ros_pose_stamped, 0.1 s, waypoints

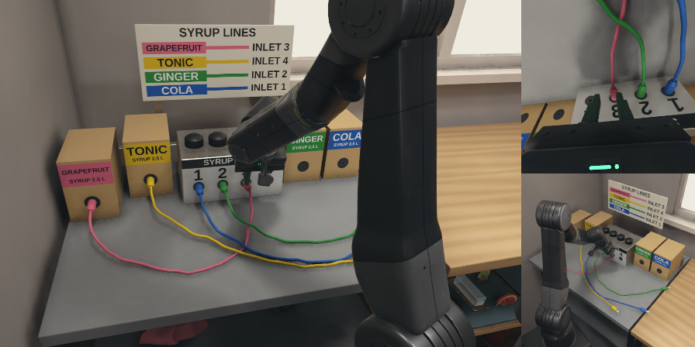R 534 206 85, 47 7 -88, -14 99 0, 28. Camera -270 242 575, 86 -5 -51, -3 -100 5
pose: {position: {x: 0.5338, y: 0.2057, z: 0.0850}, orientation: {x: -0.069, y: 0.967, z: 0.017, w: 0.243}}
gripper: {position: 0.0283}

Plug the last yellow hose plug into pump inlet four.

pose: {position: {x: 0.5145, y: 0.1789, z: 0.0870}, orientation: {x: 0.003, y: 0.970, z: -0.001, w: 0.243}}
